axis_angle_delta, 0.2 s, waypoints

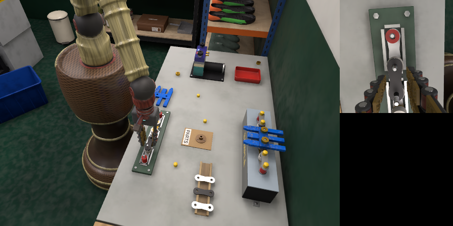R 383 -403 860, 1 0 -100, -100 9 -1, 34. Base. Camera 562 -970 1623, -11 69 -72, 99 16 0

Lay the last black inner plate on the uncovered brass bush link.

position: 0.0 0.0 0.4
base: 0.0 0.0 0.0
